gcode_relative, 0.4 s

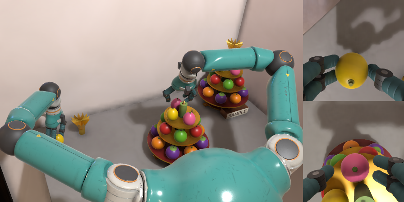R 488 -65 248, 39 -1 -92, -4 -100 0, 52, tips 0 -35 146, 12 34 147, -12 34 147. L 566 397 56, 0 0 -100, 86 -52 0, 34, tips 0 25 145, 12 -26 146, -12 -26 146. Base. Camera -392 331 967, 75 -25 -61, -27 -96 6

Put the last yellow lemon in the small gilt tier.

T1 G91 G1 X-5.3 Y-58.8 Z18.5 A0.0 B0.0 C0.0 S52.3
T2 G91 G1 X-7.4 Y-64.5 Z47.6 A0.0 B-0.2 C5.4 S19.5
T2 M100 (thumb) 0.0 4.0 2.5
T2 M100 (index) 0.0 -2.5 0.9
T2 M100 (middle) 0.0 -2.7 0.8
